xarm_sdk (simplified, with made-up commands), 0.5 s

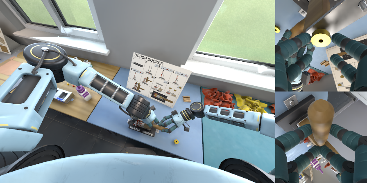R 291 -135 100, -29 77 -57, -74 20 64, 20, tips 19 -18 130, 19 18 131, -19 4 131, -19 -8 131. L 312 -55 188, 18 -30 -94, 85 53 0, 29, tips 18 22 131, 19 -23 131, -19 -22 131, -19 23 131. Base. Camera 125 3 705, 56 4 -83, 6 -100 0
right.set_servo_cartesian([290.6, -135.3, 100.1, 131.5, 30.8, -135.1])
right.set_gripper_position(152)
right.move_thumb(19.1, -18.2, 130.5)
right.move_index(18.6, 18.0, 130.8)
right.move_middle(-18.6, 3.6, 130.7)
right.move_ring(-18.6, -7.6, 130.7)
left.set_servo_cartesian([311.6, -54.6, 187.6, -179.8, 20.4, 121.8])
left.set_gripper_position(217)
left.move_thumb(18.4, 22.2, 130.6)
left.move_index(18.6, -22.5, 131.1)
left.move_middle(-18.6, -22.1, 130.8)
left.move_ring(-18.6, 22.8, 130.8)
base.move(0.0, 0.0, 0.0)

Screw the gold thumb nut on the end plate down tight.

right.set_servo_cartesian([290.7, -135.5, 100.3, 131.5, 30.9, -135.1])
right.set_gripper_position(38)
right.move_thumb(19.0, -10.0, 127.8)
right.move_index(18.6, 4.9, 126.3)
right.move_middle(-18.6, -9.2, 124.4)
right.move_ring(-18.6, 4.8, 125.1)
left.set_servo_cartesian([314.9, -54.2, 186.8, -179.9, 21.0, 134.1])
left.set_gripper_position(75)
left.move_thumb(18.4, 17.6, 130.4)
left.move_index(18.6, -13.9, 129.4)
left.move_middle(-18.6, -14.6, 129.8)
left.move_ring(-18.6, 15.2, 129.7)
